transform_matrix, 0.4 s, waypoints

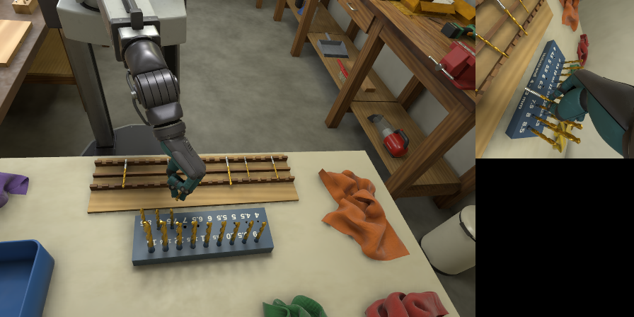R 632 158 915, 40 -37 -84, 42 89 -19, 0, tips 21 43 122, 21 61 122, 6 29 74, -9 26 81, -17 28 71. Base. Camera 988 141 1468, -61 24 -75, 19 97 15
matrix: -0.814 0.420 0.401 0.632 0.275 0.887 -0.371 0.158 -0.511 -0.191 -0.838 0.915; gripper: 0.000; thumb: 0.021 0.043 0.122; index: 0.021 0.061 0.122; middle: 0.006 0.029 0.074; ring: -0.009 0.026 0.081; little: -0.017 0.028 0.071
base: 0.000 0.000 0.000

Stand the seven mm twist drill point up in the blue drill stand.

matrix: -0.611 0.567 0.552 0.654 0.274 0.806 -0.525 0.185 -0.742 -0.169 -0.648 0.928; thumb: 0.022 0.052 0.118; index: 0.021 0.056 0.122; ring: -0.009 0.026 0.080; little: -0.016 0.028 0.071
